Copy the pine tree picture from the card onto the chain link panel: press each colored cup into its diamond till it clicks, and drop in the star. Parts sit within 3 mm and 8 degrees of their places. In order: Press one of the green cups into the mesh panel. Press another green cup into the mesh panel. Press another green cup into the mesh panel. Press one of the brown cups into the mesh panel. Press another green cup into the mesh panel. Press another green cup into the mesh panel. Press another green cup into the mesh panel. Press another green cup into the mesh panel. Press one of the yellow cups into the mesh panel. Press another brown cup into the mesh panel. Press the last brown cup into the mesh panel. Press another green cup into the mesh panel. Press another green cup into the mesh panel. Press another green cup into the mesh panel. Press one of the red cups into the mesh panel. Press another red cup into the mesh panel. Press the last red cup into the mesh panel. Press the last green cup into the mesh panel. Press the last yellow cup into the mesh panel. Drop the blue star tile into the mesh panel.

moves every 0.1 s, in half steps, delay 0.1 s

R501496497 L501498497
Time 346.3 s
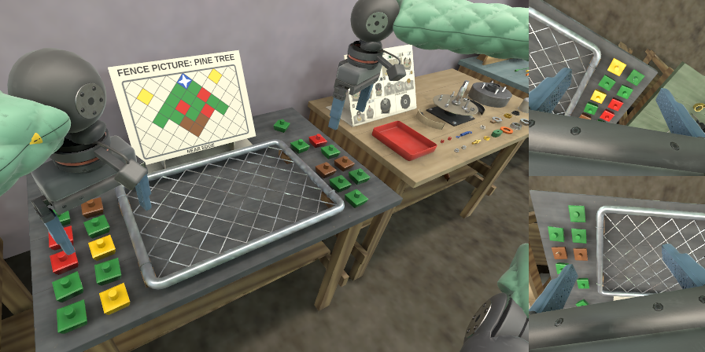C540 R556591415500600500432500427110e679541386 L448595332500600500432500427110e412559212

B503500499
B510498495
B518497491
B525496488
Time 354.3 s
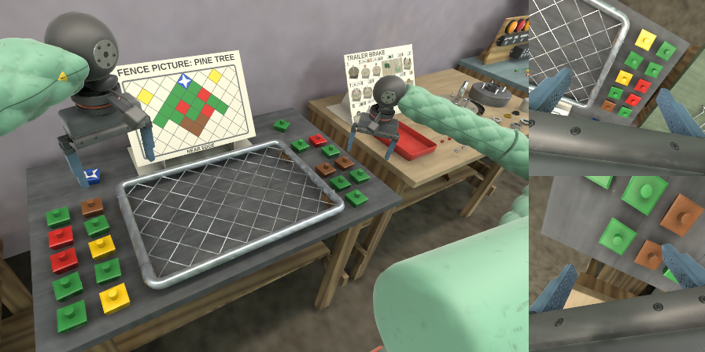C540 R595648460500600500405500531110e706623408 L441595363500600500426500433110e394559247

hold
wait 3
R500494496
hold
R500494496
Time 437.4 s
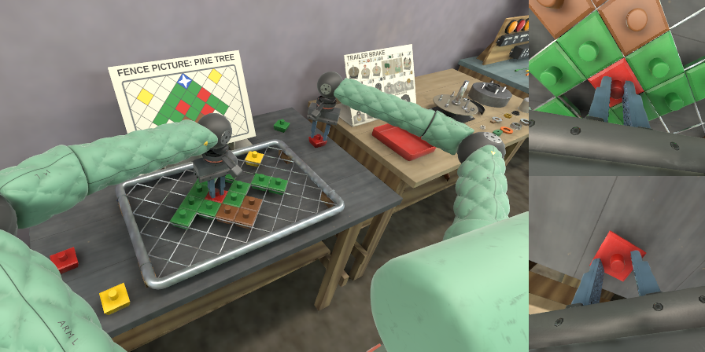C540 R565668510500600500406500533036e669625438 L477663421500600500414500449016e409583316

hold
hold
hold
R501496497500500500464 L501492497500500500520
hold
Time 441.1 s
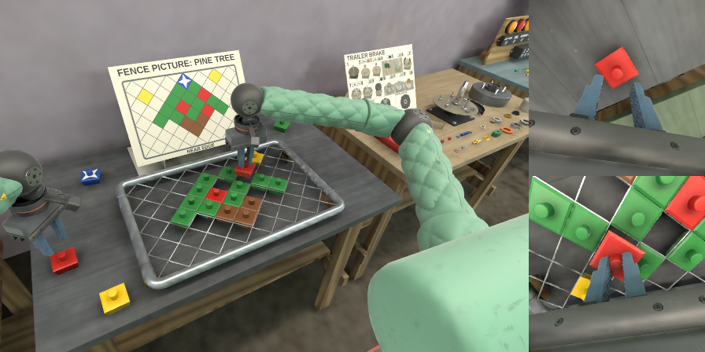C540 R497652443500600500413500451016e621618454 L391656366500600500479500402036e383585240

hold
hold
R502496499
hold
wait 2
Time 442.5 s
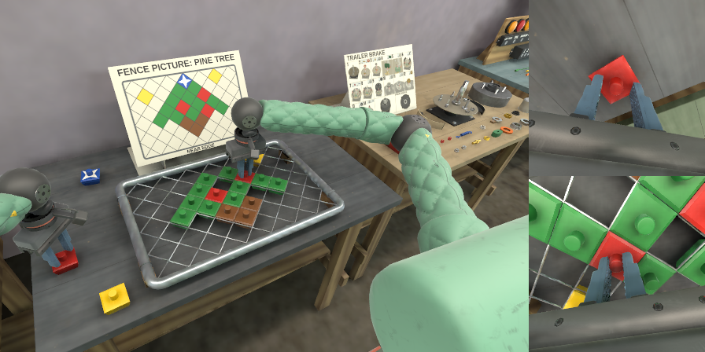C540 R497663444500600501413500451016e622623454 L392667365500600500480500402036e381590241

R500490496 L500504500
hold
hold
hold
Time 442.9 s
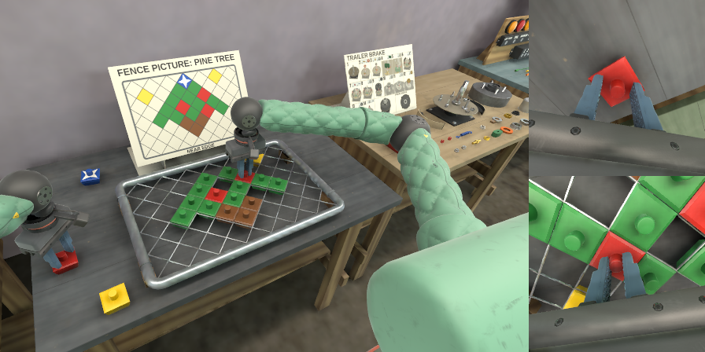C540 R497663444500600500413500450016e621623454 L391669366500600500480500402036e381591241

hold
L501496497
L500494496
hold
hold
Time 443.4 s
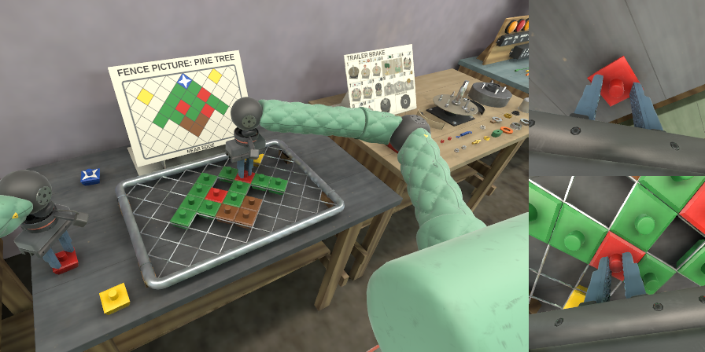C540 R497663444500600500413500450016e622623454 L391668366500600500480500402036e381591241

hold
R500490496500502500520 L501496497500500500464
hold
hold
hold
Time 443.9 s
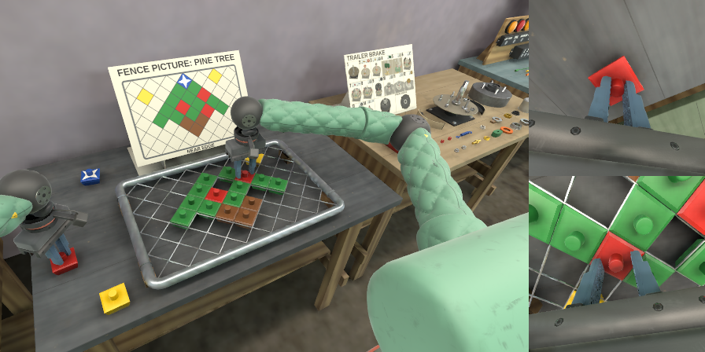C540 R497662443500600500413500451036e621623454 L391668365500600500480500402016e381591240

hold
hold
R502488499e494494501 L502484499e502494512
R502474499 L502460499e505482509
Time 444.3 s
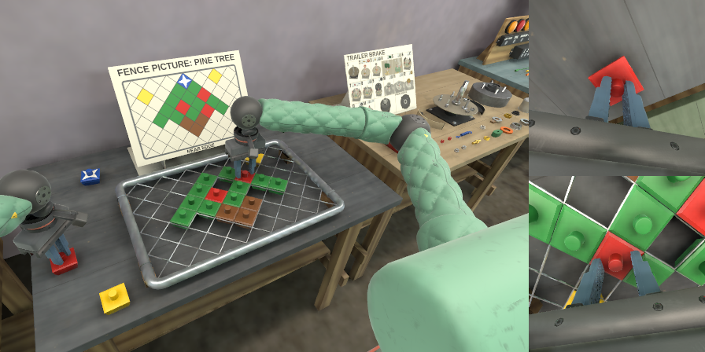C540 R497662443500600500413500451036e621623454 L391668365500600500480500402016e381591241

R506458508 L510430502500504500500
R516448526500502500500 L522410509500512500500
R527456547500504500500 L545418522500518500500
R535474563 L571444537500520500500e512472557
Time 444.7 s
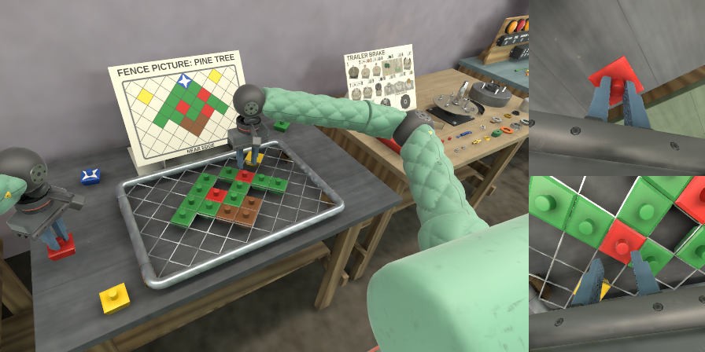C540 R499653447500600500412500452036e623619454 L395653367500600500474501403017e383585241

R538488568500504500500 L592470547500520500500e514474574
R538494573 L599488552500518500500e513484581
R537496571501504502500 L598496550500518500500e513492586
R533498568501504502500 L598498550500520500500e516494591
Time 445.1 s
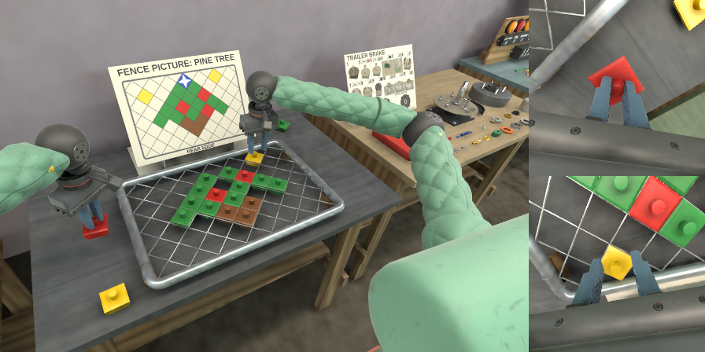C540 R507651463500600500411500454036e630619453 L414647378500600500460500408016e386579252

R533496568500504500500 L597498549500520500500e518494587
R531496569502504499500 L597498549502518499500e521496588
R531496569502504499500 L597496549502518499500e524498589
R530494570502504499500 L596496547500520500500e527500592
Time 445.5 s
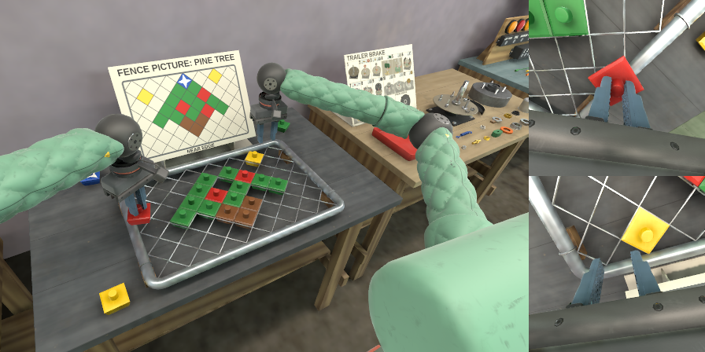C540 R513651477500600499410500457036e635619452 L433648388500600500448500414016e390576270

R529496573502504499500 L598498550500520500500e533498593
R525496570500504500500 L596498550501518497500e536500592
R523496571501504502500 L596498547501518497500e538502591
R523496574503504501500 L597498549502520499500e543506595
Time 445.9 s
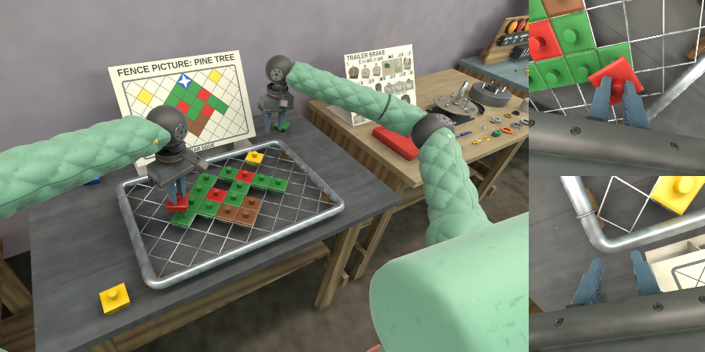C540 R520651496500600499408500460036e637619451 L458648401500600499435500424016e397573288

R522496572502504499500 L596496550502520499500e546508593
R522496572502504499500 L597496549500518500500e552508592
R522496572502504499500 L597496549500518500500e556508590
R523496574502504499500 L600498550502520499500e559512591
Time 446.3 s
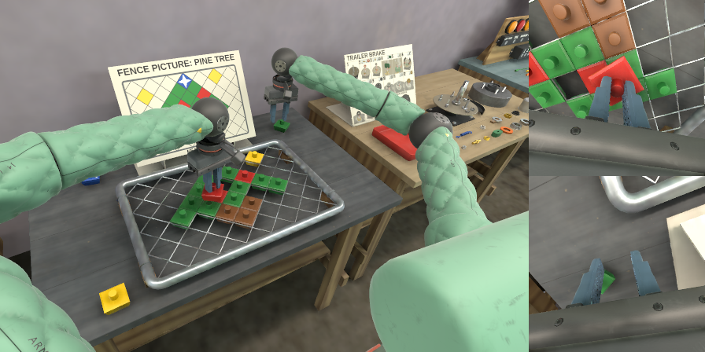C540 R525651510500600499407500462036e635619452 L476647411500600499426500433016e407572306

R520498573502504499500 L597500549502520499500e558516587
R520502573503504501500 L597502549502520499500e566518588
R516512561503504501500 L582510541502518499500e557526576
R512520541 L559524528502514499500
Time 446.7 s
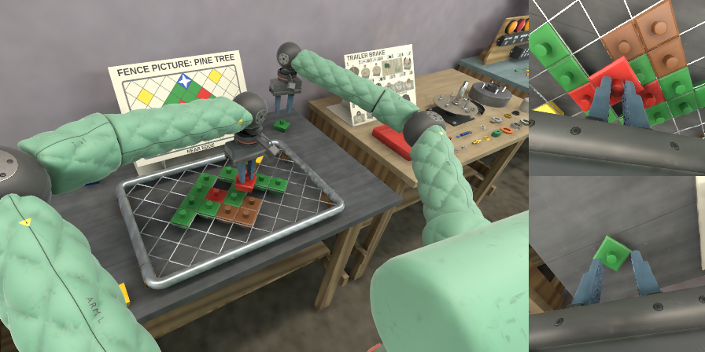C540 R530652529500600500406500466036e630618453 L501648424500600499416500446016e421573324

R504516521500502500500 L531524513502508499500
R500504504 L511510503
hold
hold
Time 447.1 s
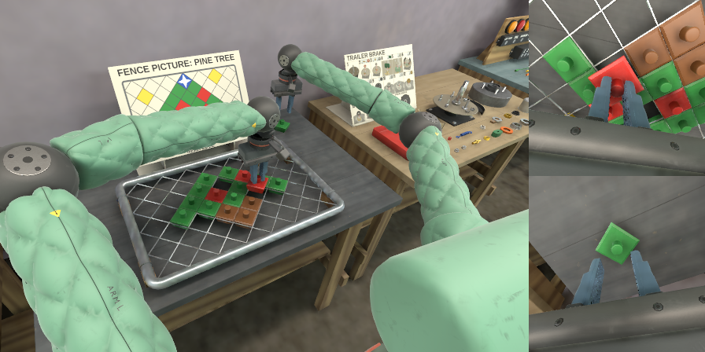C540 R531656534500600499406500467036e628619453 L507653427501600500413501451016e426576331

hold
R499514498 L499524498
R499530498 L499548498500498500500
R499536498 L499548498
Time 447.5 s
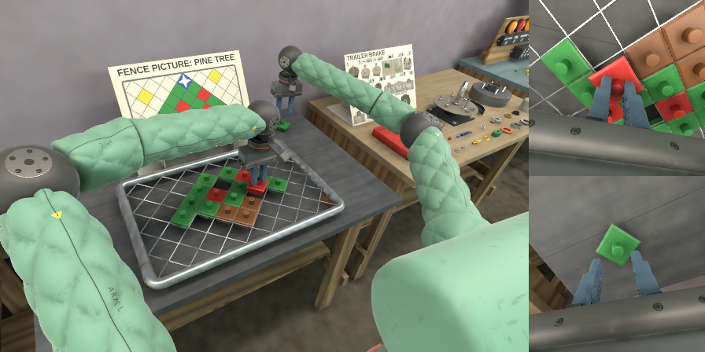C540 R531657534500600500406500467036e628620453 L507655427500600500413500451016e425577331

R501534497 L499536498
R500528496 L500530496e507522517
R500520496 L500524496
R501516497 L500510496
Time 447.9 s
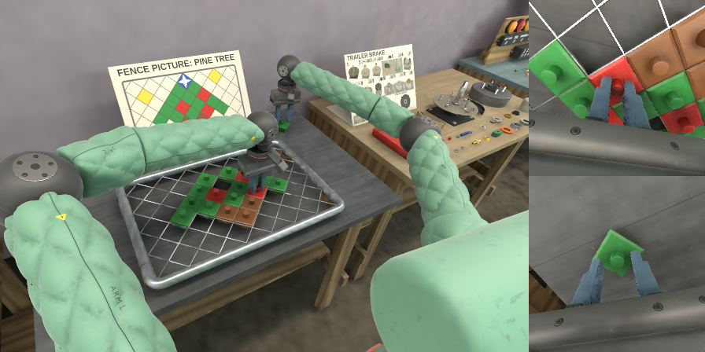C540 R531665534500600500406500467036e629623453 L506663427500600501414501450016e425581333

R500512500 L500494496
L500490496
hold
hold
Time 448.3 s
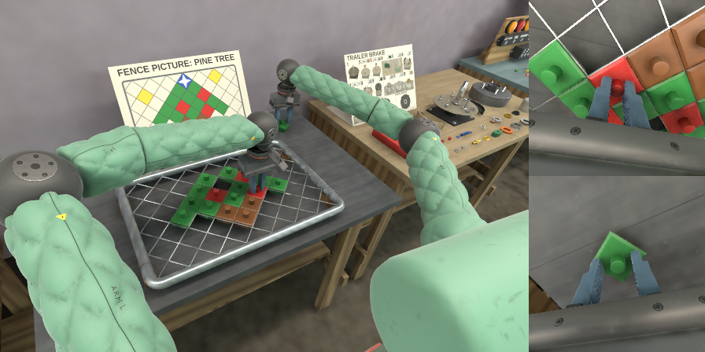C540 R531669534500600499406500467036e629624453 L506663427501600500413501450016e425581333

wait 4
R500494496
hold
hold
hold
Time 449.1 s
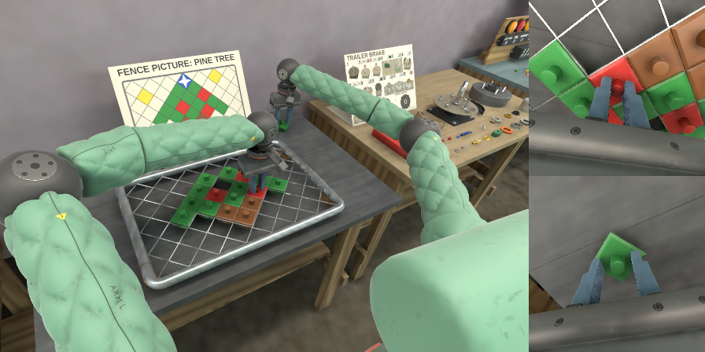C540 R531668534500600500406500467036e629624453 L506663427501600500413501450016e425581332

R498496496502500499464 L500490496500500500520
hold
R501496497500500500500
R501496497
hold
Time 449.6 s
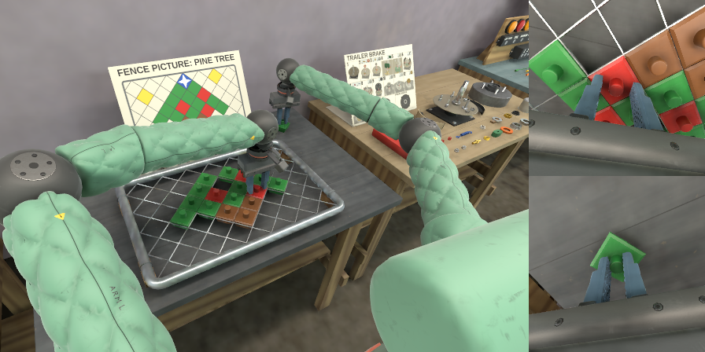C540 R531668533500600500406500467016e629624453 L506662427501600500414501450036e425580332

hold
R499482498e481494503 L499488498e506514512
R501458497 L501468497e508498507
R499430489 L486452482500494500500
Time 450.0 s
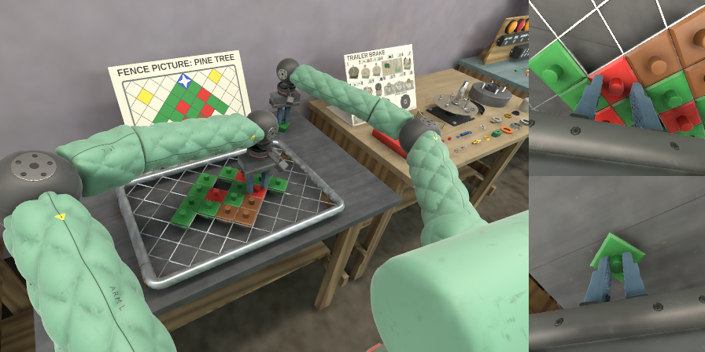C540 R531667534500600500406500467016e629623453 L506661427500600500413500450036e425580332

R494410476500498500500 L465448458500486500500
R485416454500496500500 L447460437500482500500
R474438423500494500500 L435478428500482500500e452488437
R471468405e506496499 L432492425500482500500e450494434
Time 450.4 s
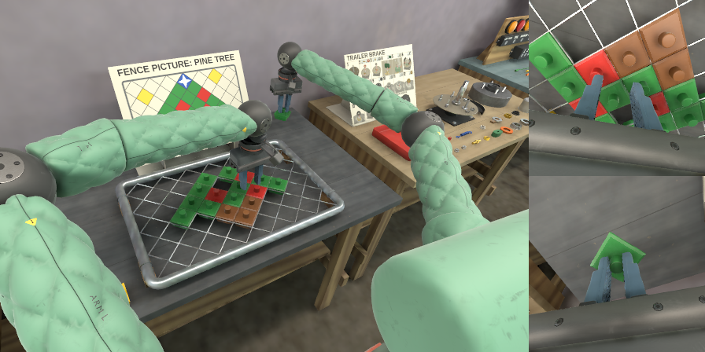C540 R530651529500600500406500466016e629618453 L500652419500600500418500443036e419574323

R471488400499496498500e508500498 L434496424500480500500e450500434
R472496398498496501500e506506499 L433498422498480501500e451502431
R468498395498496501500e502510499 L433498422498480501500e453504427
R468498395498496501500e495508503 L433496422500480500500e453506423
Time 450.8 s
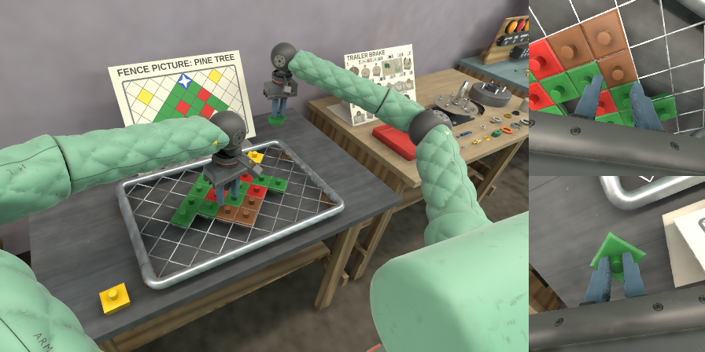C540 R523647508500600501407500462016e634617452 L485651403500600500427500431036e407571305

R466498396497494499500e488506504 L431496423500482500500e457506421
R462498396e482506505 L430498421498482501500e460508419
R458498398500496500500e474506507 L433498422498480501500e462510418
R455498400500496500500e466504509 L433496422500480500500e465512415
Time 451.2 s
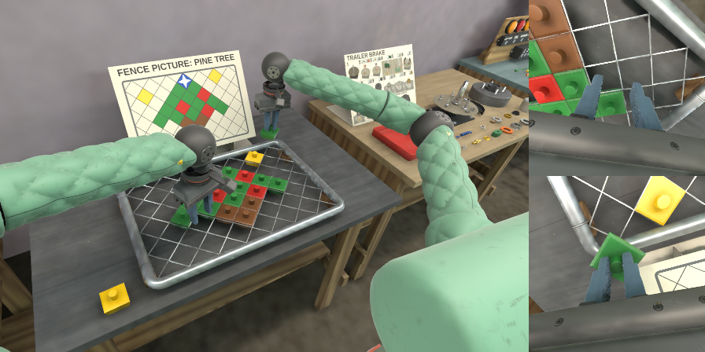C540 R515647485500600500409500459016e634617452 L469651386500600500438500421036e397571285

R450498404498496501500e457502509 L434498424500482500500e468514413
R444498405498496501500e446502510 L431498423500480500500e472518411
R441496407498494501500e438502512 L431496423498480501500e475518409
R437496409e430500512 L432498420498480501500e479518407
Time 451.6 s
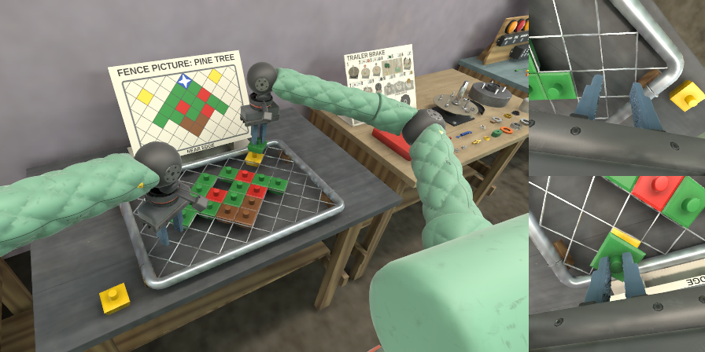C540 R504647465500600500410500456016e628617453 L454651370500600501451501413036e390573263

R437498413500496500500e426500509 L434498424500482500500e482522408
R434500412500496500500e419500508 L431498423500480500500e484526405
R433502415500496500500e418502507 L433504422500480500500e490528406
R443512428500496500500e423508504 L443512433498482501500
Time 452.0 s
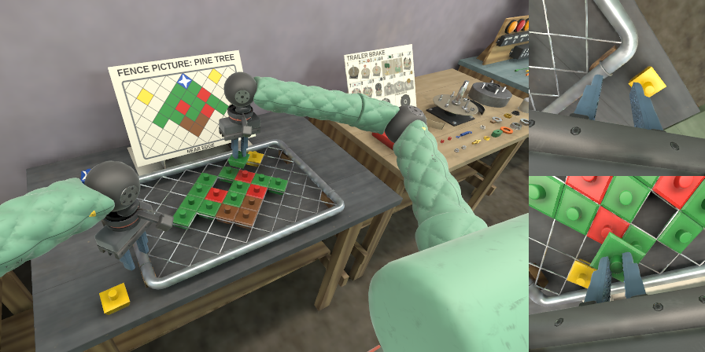C540 R490647446500600500412500453016e614616455 L439651353500600501464501407036e386576240

R462524448500496500500e445514502 L461522455498486501500
R481526472 L481520476500492500500
L494510489500496500500
R502500499
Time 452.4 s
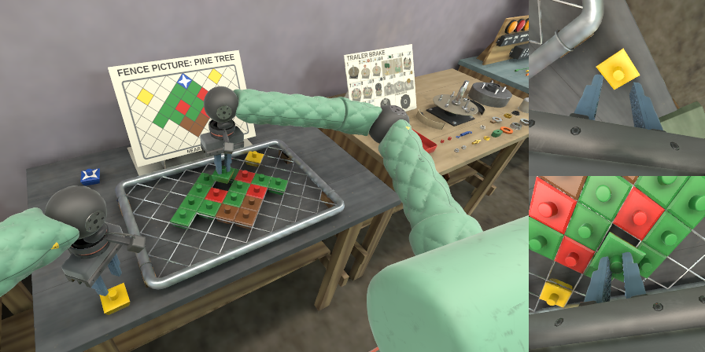C540 R480652434501600501413501451016e603617456 L430656343500600500474501403036e385582226

hold
hold
hold
hold
R503498501 L501498502
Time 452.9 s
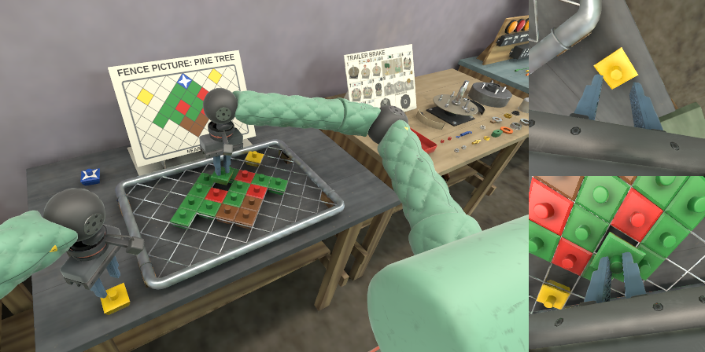C540 R480652434500600500413500451016e603617456 L429656342500600500475500403036e385582225

R504498503 L502498504
hold
hold
hold
R502524495500502500500 L501512497
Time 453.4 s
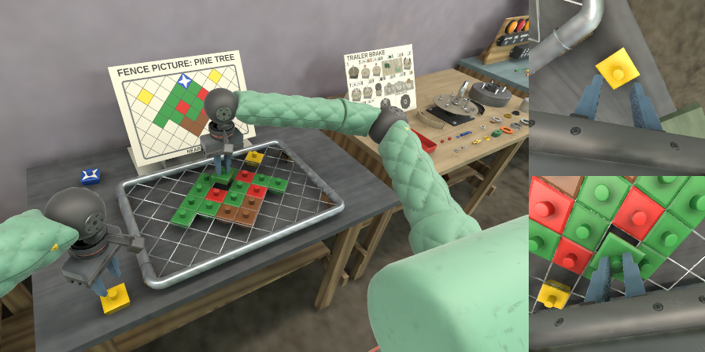C540 R480653434500600500413500451016e603618456 L429656343500600500475500403036e384582226

R501548493500504500500 L503528496500498500500
R501550497500504500500 L503538496
R500536500 L501536497500498500500
R501530497 L501528497500498500500
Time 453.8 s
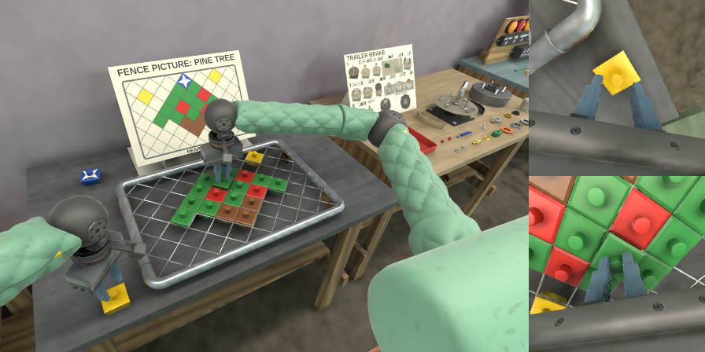C540 R480661434501600500412501453016e603621456 L430662343500600500476500403036e384585227

R501526497 L503522496
R501512497e491506500 L502516499
R501496497e491500500 L499510503
R500492496e491500500 L501504502
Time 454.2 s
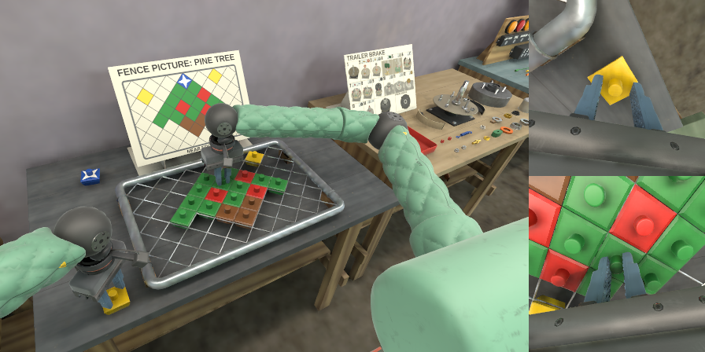C540 R481663434500600501412500453016e604622456 L430667342500600500477500403036e383587228

Re491502500
hold
hold
L501496497
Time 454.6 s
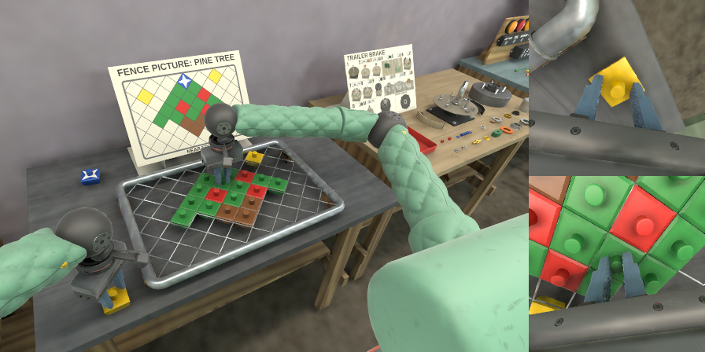C540 R481663434501600500412501453016e604622456 L430668343500600500477500403036e383587228

hold
L500498496
hold
hold
hold
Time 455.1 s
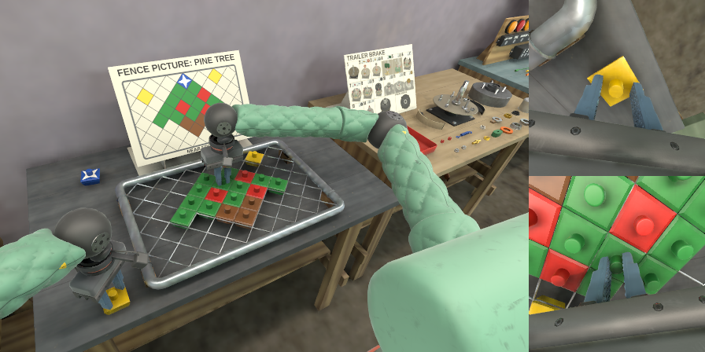C540 R481663434500600500412501453016e604622456 L429668342500600500477500403036e383587227

R500492496498500501520 L501498497500500500464
hold
hold
hold
R502496499
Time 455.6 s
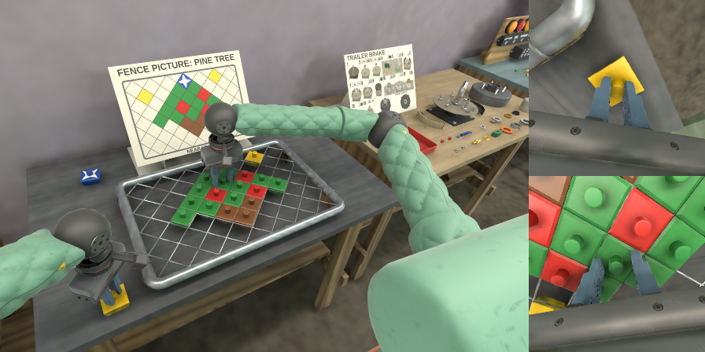C540 R480662433500600500412500453036e604622456 L429668342500600500477500403016e383587227

hold
R503486501 L503484501
R503466501 L502460499e505484506
R518448509 L503434505500506500500e508472507
R548442523 L505414518500518500500e509466518
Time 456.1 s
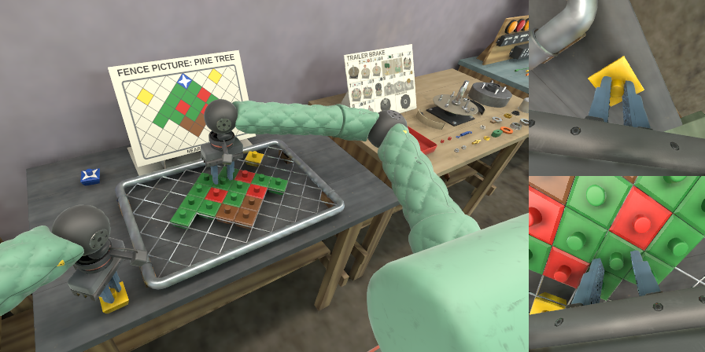C540 R480660434500600499412500453036e604621456 L429666342501600500477500403016e383586227

R573452541500500500540 L507418544501526502500
R589468551500500500540 L507440575501528502500
R592482551500500500540e585496490 L507470596498528501500
R590484552500500500540 L508490602500528500500
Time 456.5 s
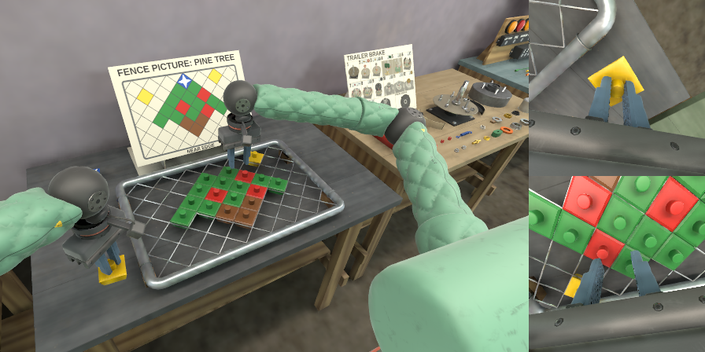C540 R495649441500600500412500453039e618618455 L430649352500600501461501408016e385578235

R590482552500500500540 L509496604500528500500e509496613
R594482551502500499534 L507498605502528499500e511502613
R592482547 L507496600503528501500e515506607
R590482548 L506498598503528501500e517510606
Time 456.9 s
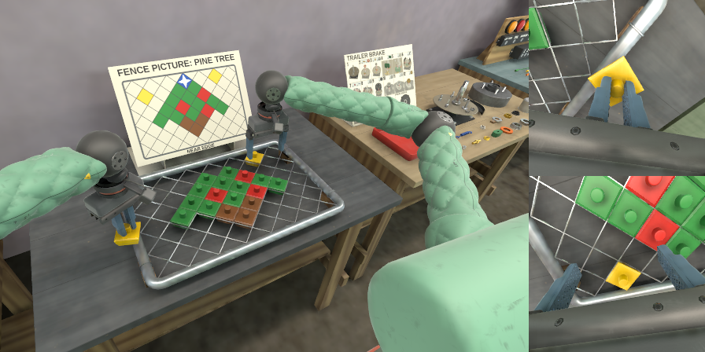C540 R515646454500600500412500453109e638617451 L432648375501600499442500419016e387576258

R592482551 L508498602501528502500e520514609
R589482551 L506498603503528501500e526516606
R592482551 L506502603502530499500e528522607
R591482550 L505504601502528499500e531526603
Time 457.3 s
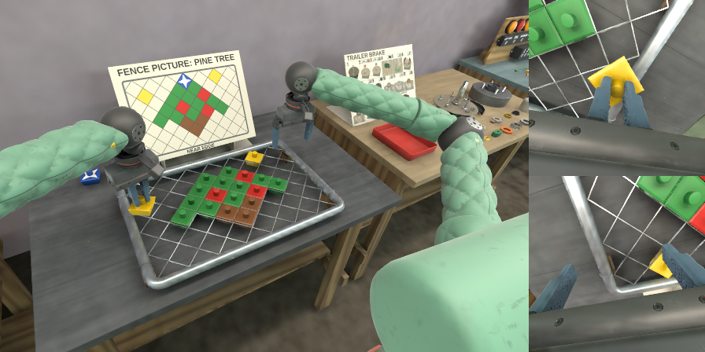C540 R532644464500600500412500453110e656618444 L433647395500600499428500431016e392577279

R583482543 L505512588501526502500
R564488532 L503524557501520502500
R540490520 L500524530503514501500
R514492506 L497512508
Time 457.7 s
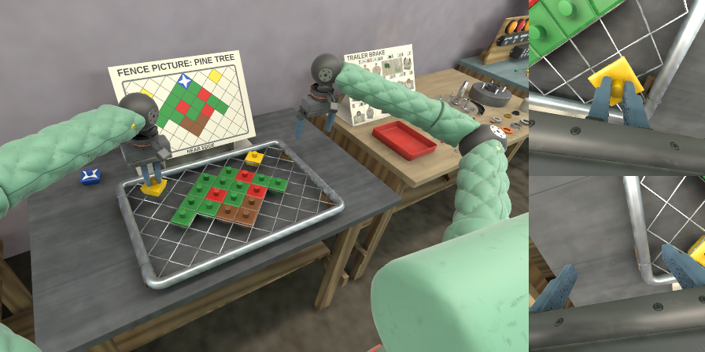C540 R553641475500600500412500453110e669619438 L435651417500600499414500449016e398582296

hold
R501496497
hold
hold
